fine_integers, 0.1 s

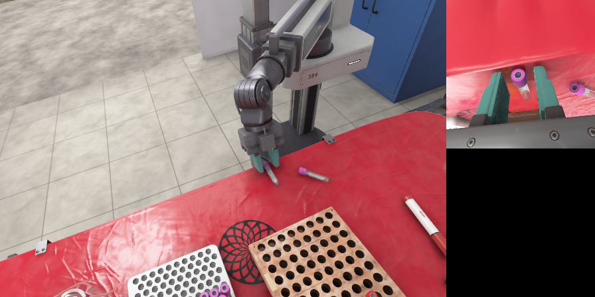R 411 -339 21, 37 0 -93, 1 100 0, 32. Camera 817 -530 561, -67 14 -72, 34 93 -13
41070,-33878,2057,101,27602,38,3221

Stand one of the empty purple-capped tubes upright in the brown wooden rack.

41072,-33875,2008,103,27586,38,21
